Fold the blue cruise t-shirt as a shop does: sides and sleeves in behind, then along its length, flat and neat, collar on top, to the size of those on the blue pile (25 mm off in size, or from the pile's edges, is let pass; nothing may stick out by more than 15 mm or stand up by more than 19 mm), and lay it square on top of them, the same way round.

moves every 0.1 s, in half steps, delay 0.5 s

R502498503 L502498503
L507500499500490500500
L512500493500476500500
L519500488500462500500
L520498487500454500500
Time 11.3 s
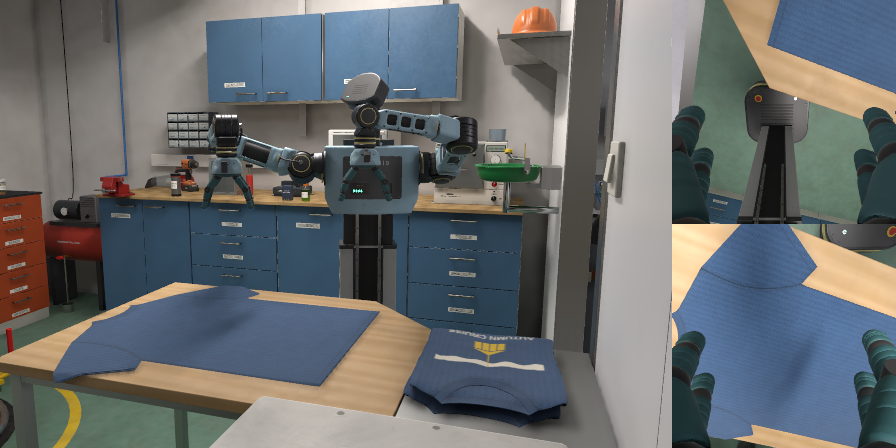C509 R418553653500600500600500502112t519434631i519566631m481566631r481434631e402510727 L516547644500600500400500498112t519566631i519434631m481434631r481566631e588505666

L522498486498452501500
L522498486498450501500
L520498484500452500500
L522498486500452500500
L522500486500452500500
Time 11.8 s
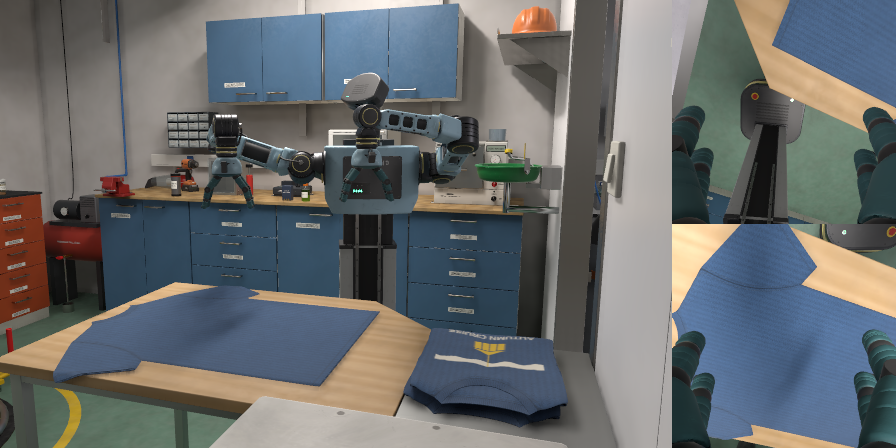C509 R418553653500600500600500502112t519434631i519566631m481566631r481434631e402510727 L518547642500600500401500485112t519566631i519434631m481434631r481566631e589504667

L522500486500452500500
L522500486500452500500
L522498486500452500500
L522498486500452500500
L522498486500452500500
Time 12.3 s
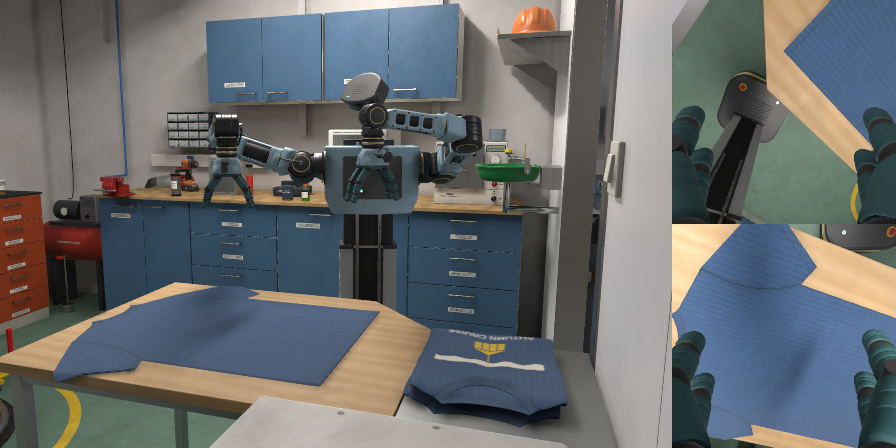C509 R418553653500600500600500502112t519434631i519566631m481566631r481434631e402510727 L522546639500600500412500452112t519566631i519434631m481434631r481566631e592504667

L520498484500452500500
L520500484499452498500
L520500484499452498500
L520500487500452500500
L522498486500452500500
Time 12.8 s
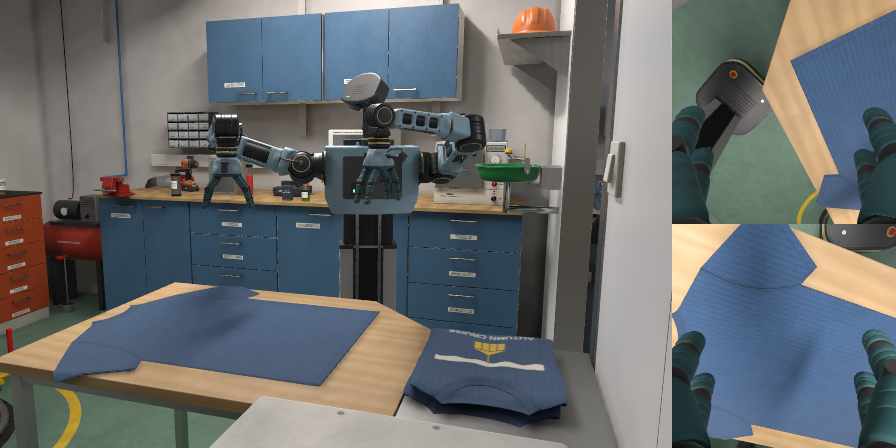C509 R418553653500600500600500502112t519434631i519566631m481566631r481434631e402510727 L526546635500600500434500425112t519566631i519434631m481434631r481566631e594503668

L522498486500452500500
L522498486500452500500
L522498486500452500500
L522500486500450500500
L522500486500450500500e502490506
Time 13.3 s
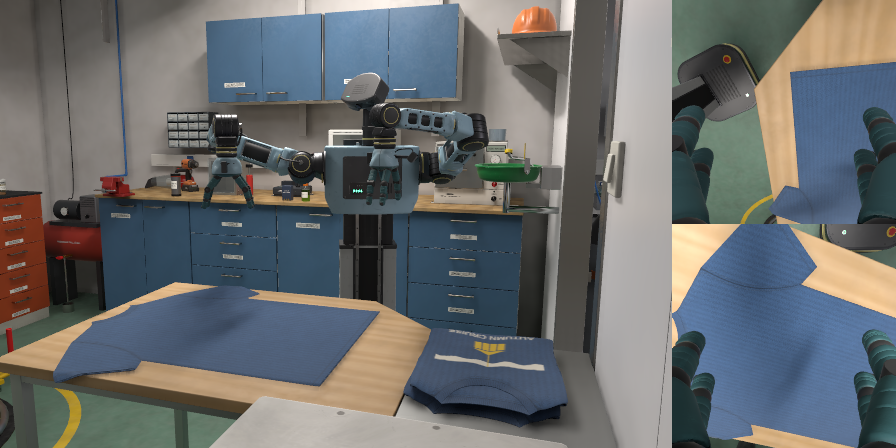C509 R418553653500600500600500502112t519434631i519566631m481566631r481434631e402510727 L529547631500600500463500407112t519566631i519434631m481434631r481566631e596502668

L522500486500452500500e502490506
L522498486499452498500
L522498486499452498500
L520498484500452500500
L519498485498452501500
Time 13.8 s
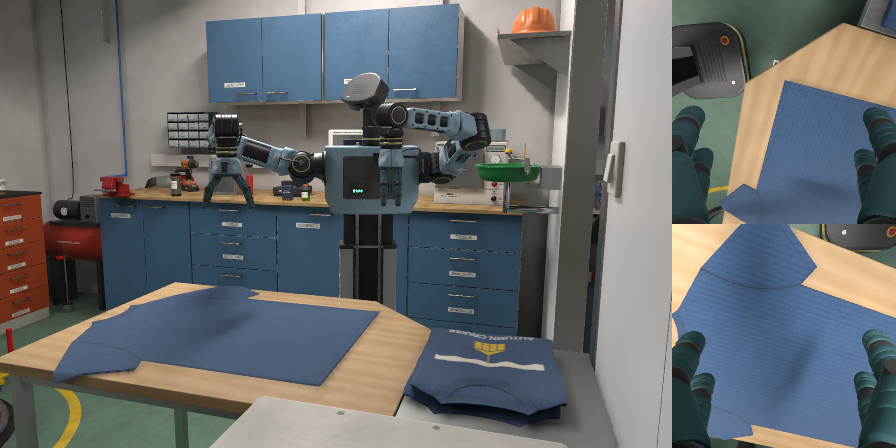C509 R418553653500600500600500502112t519434631i519566631m481566631r481434631e402510727 L533547628500600501497501400112t519566631i519434631m481434631r481566631e597502669

L522498486498452501500
L522500486500452500500
L522500486500452500500
L522500486500452500500
L522498486500452500500
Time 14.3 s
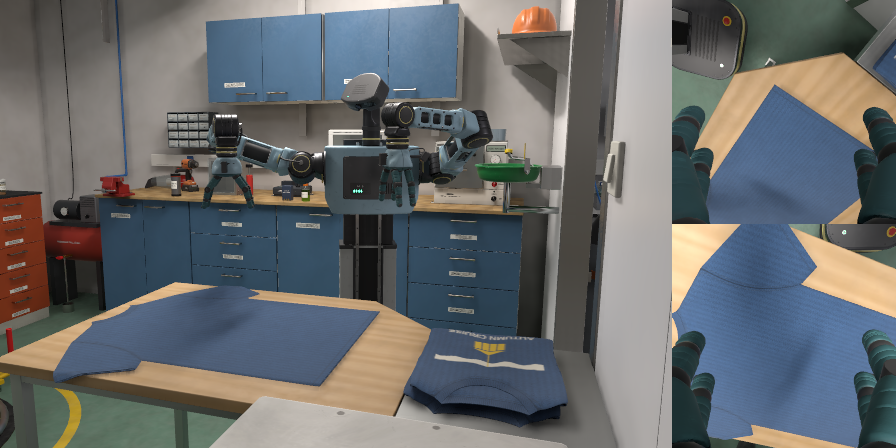C509 R418553653500600500600500502112t519434631i519566631m481566631r481434631e402510727 L537546624500600500531500405112t519566631i519434631m481434631r481566631e598500670

L522498486500452500500
L522498486500452500500
L522500486499452498500
L522500486499452498500
L520500487500452500500
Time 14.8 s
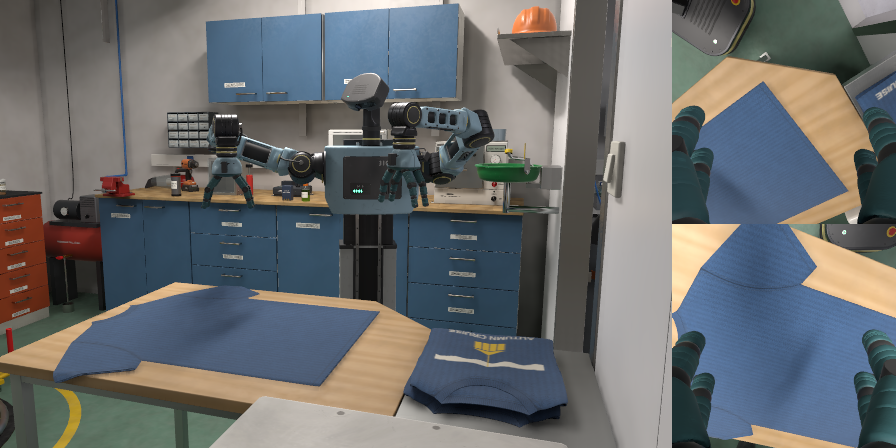C509 R418553653500600500600500502112t519434631i519566631m481566631r481434631e402510727 L541547621500600500561500421112t519566631i519434631m481434631r481566631e599500670

L519498485500452500500
L522498486500452500500
L522498486500452500500
L522498486500452500500
L522500486500452500500
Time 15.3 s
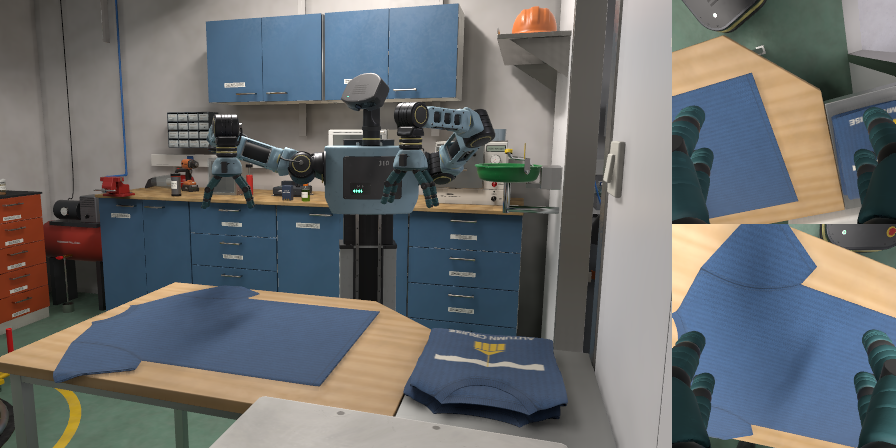C509 R418553653500600500600500502112t519434631i519566631m481566631r481434631e402510727 L545547617500600500584500446112t519566631i519434631m481434631r481566631e600499671

L522500486499452498500
L522500486499452498500
L522498486498452501500
L522498486498452501500
L517500489500462500500
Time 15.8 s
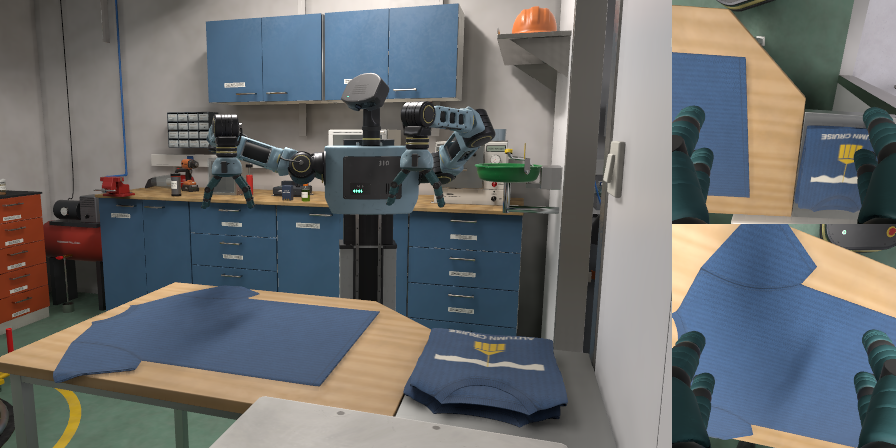C509 R418553653500600500600500502112t519434631i519566631m481566631r481434631e402510727 L549546613500600501597500478112t519566631i519434631m481434631r481566631e600499671

L511500494500476500500
hold
hold
hold
hold
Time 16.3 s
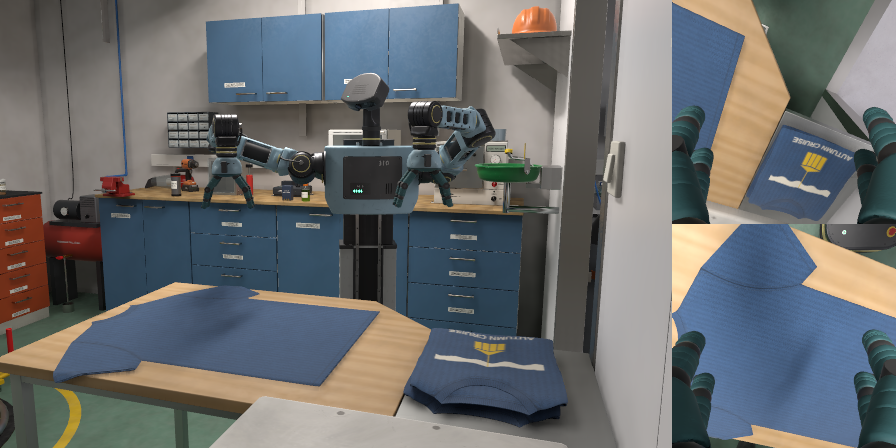C509 R418553653500600500600500502112t519434631i519566631m481566631r481434631e402510727 L553546610500600500599500512112t519566631i519434631m481434631r481566631e599499671

hold
hold
L504498505
L505498506
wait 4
B500497498
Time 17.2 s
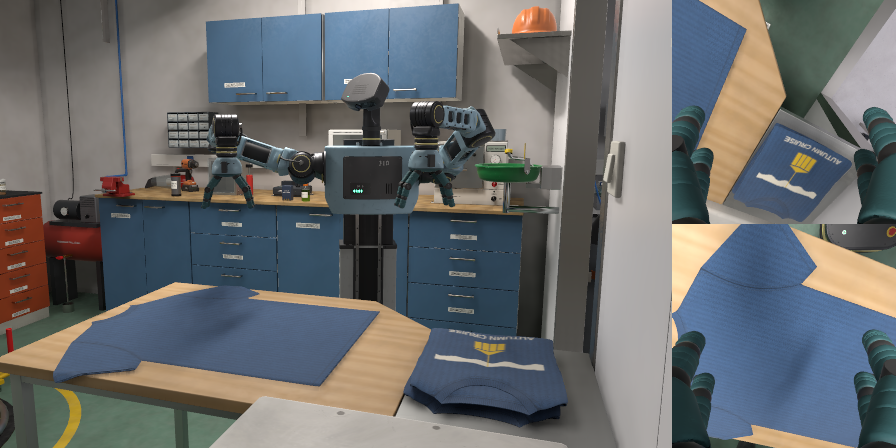C509 R418553653500600500600500502112t519434631i519566631m481566631r481434631e402510727 L553546609500600500598500519112t519566631i519434631m481434631r481566631e599499671

B501489492
B503478484
B504467475
B505457468
B505449462
B506444458
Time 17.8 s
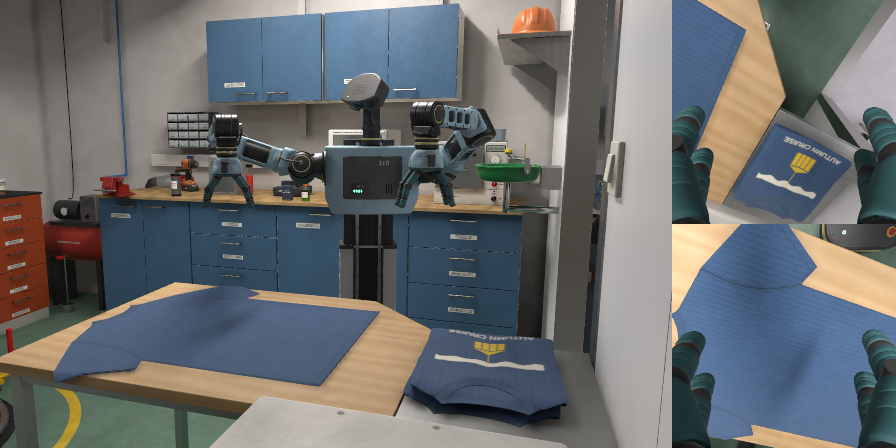C509 R418553653500600500600500501112t519434631i519566631m481566631r481434631e402510727 L553546609500600500598500519112t519566631i519434631m481434631r481566631e599499671

B506441456
B506439455
B506440456
B506443458
B505449462
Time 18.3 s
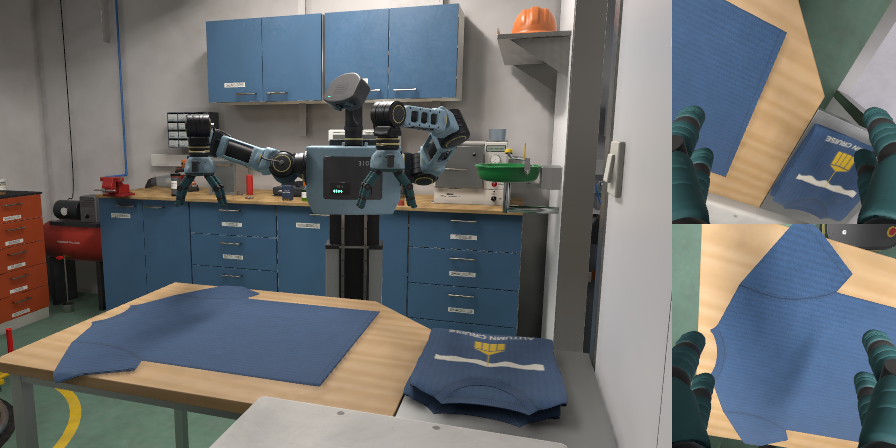C509 R392553661500600500600500492112t519434631i519566631m481566631r481434631e383510737 L523547605500600500600500510112t519566631i519434631m481434631r481566631e574499662

B504457467
B504466474
B503477483
B502488491
hold
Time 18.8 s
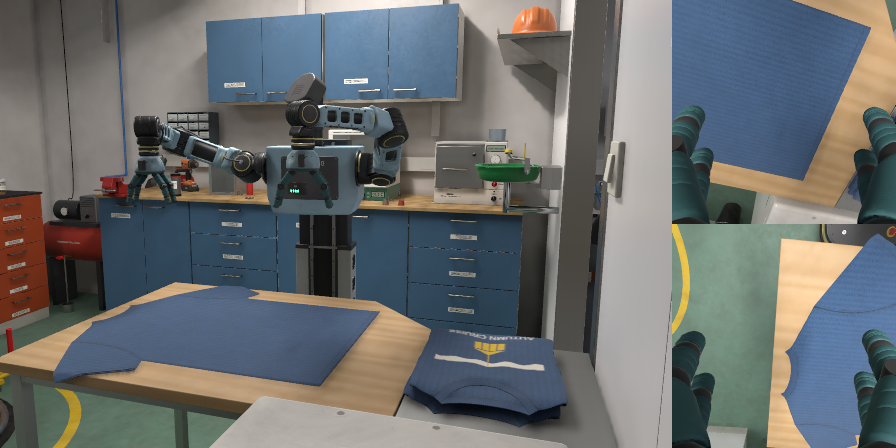C509 R350553681501600500597499477112t519434631i519566631m481566631r481434631e353510757 L470546605500600500600500494112t519566631i519434631m481434631r481566631e531499653

hold
hold
hold
hold
hold
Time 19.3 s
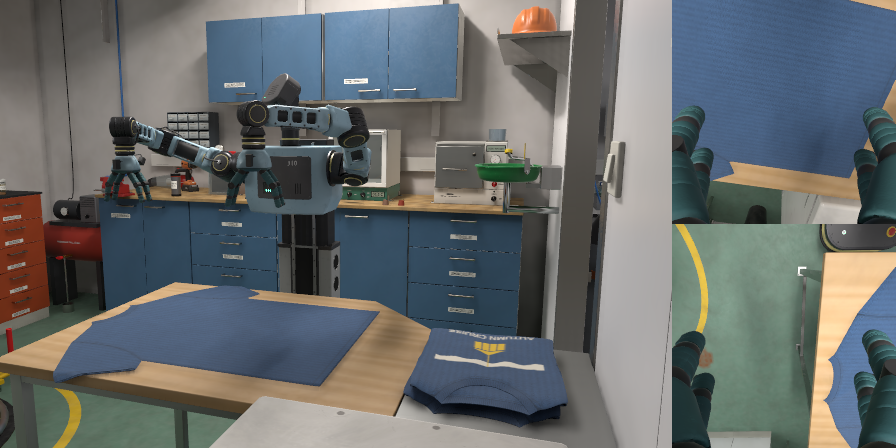C509 R329553694501600500595499469112t519434631i519566631m481566631r481434631e339510769 L444546609500600500599500486112t519566631i519434631m481434631r481566631e508499651

hold
hold
hold
hold
hold
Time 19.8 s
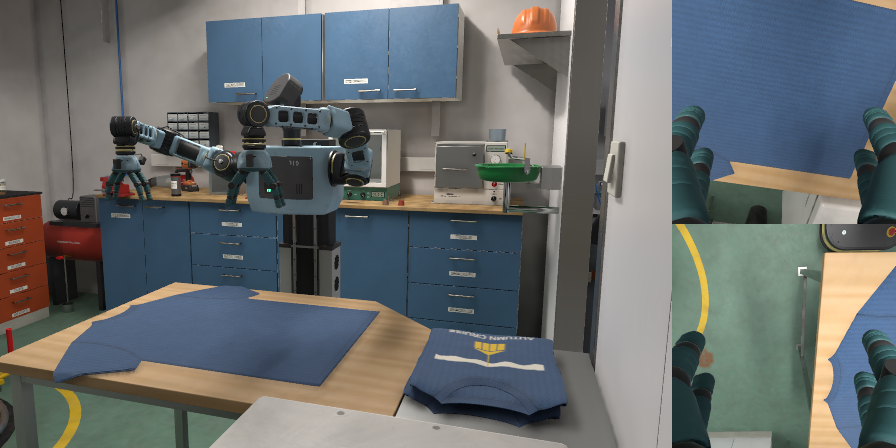C509 R330553693500600500595500469112t519434631i519566631m481566631r481434631e339510769 L444546608500600500599500486112t519566631i519434631m481434631r481566631e508499651

R514504502500494500500 L514504504500508500500
R526506500500486500500 L528510506500514500500
R537510499500480500500 L543514509500522500500
R544512498500476500500 L550518512500526500500
R549516497500474500500 L553520512500530500500
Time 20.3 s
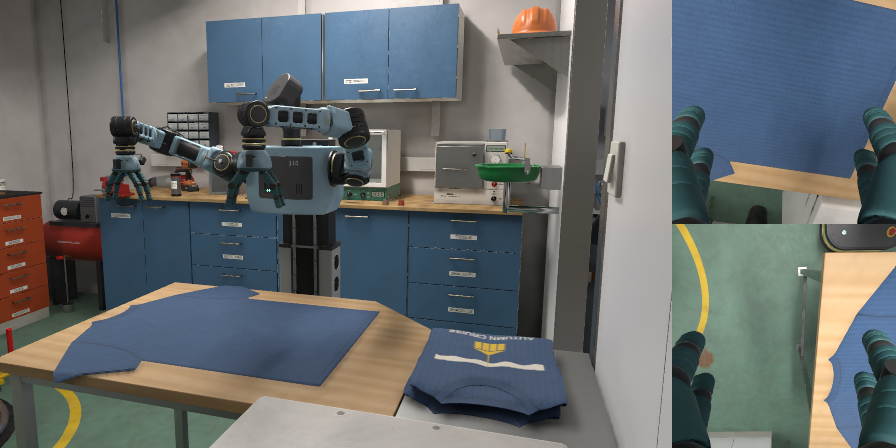C509 R330553693500600500595500469112t519434631i519566631m481566631r481434631e339510769 L444546608500600500599500486112t519566631i519434631m481434631r481566631e508499651

R552518498500472500500 L555522512500532500500
R553518496500468500500 L560522514500534500500
R556520497500466500500 L564524516500536500500
R560522496500464500500 L568526515500540500500
R563522496499464498500 L571528516502542499500
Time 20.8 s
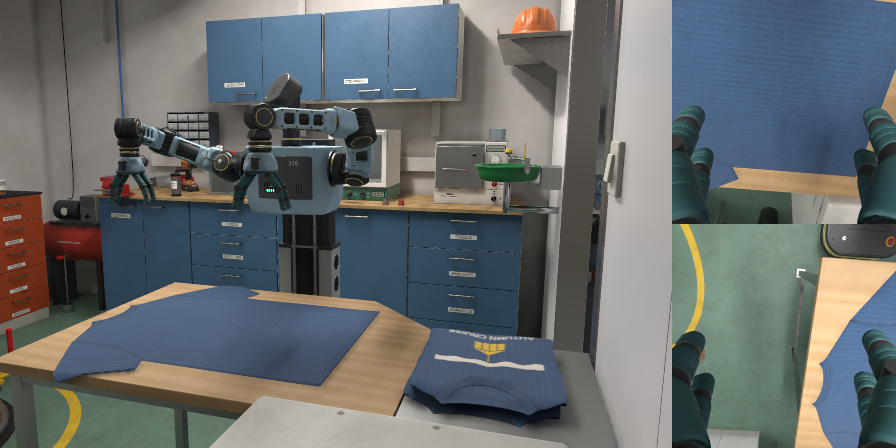C509 R335555693500600500598500478112t519434631i519566631m481566631r481434631e338511769 L449548609500600500597500476112t519566631i519434631m481434631r481566631e514499651

R568522495499462498500 L574528516502542499500
R569524497499460498500 L576530516502544499500
R570524496500460500500 L578530518500544500500
R570524496500458500500 L580532518500546500500
R572526494500458500500 L580532518500546500500
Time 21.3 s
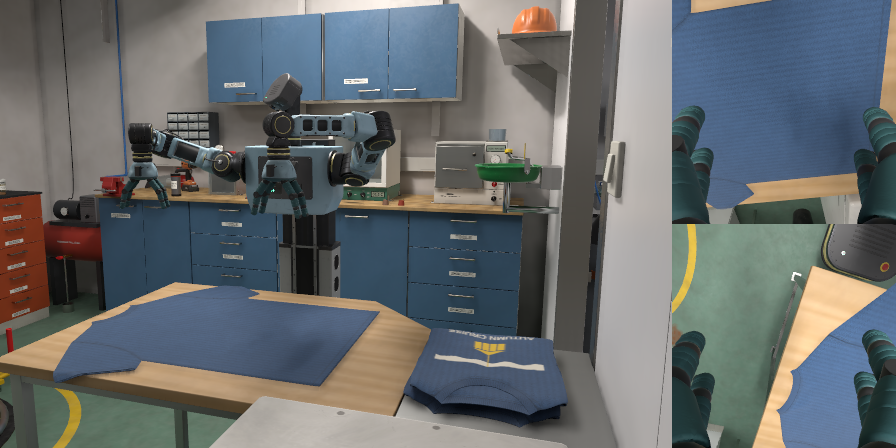C509 R345559692500600500600500500112t519434631i519566631m481566631r481434631e337512767 L461553612500600500588500453112t519566631i519434631m481434631r481566631e527502651

R573526493499456498500 L580532518502548499500
R575526495499458498500 L580532518502548499500
R573526493499458498500 L580532518502548499500
R572526494499458498500 L580534518500546500500
R572526494500458497500 L579532519500546500500
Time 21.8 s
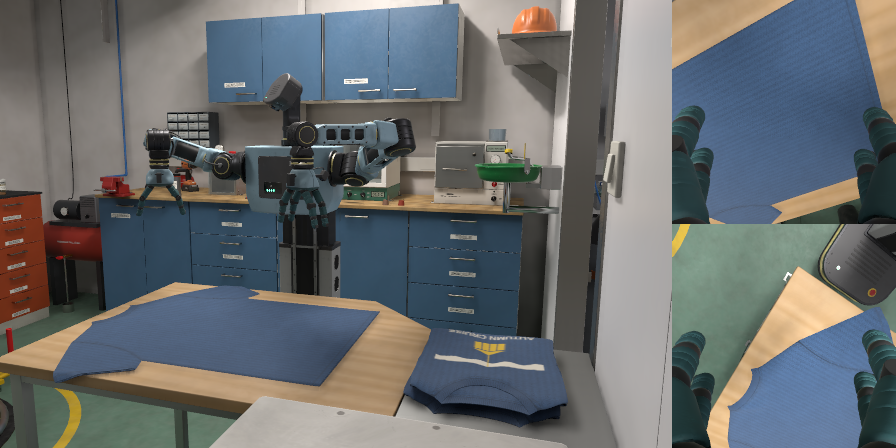C509 R359564690499600500596500528112t519434631i519566631m481566631r481434631e337510763 L476560615500600500569500428112t519566631i519434631m481434631r481566631e542507655

R570524496500458497500 L579532519500546500500e555532544
R569524494499458498500 L576530519500546497500e549530543
R566524494499460498500 L575530518500544497500e545528544
R565524495499460498500 L572528517499542498500
R562524495499462498500 L569528517500540500500
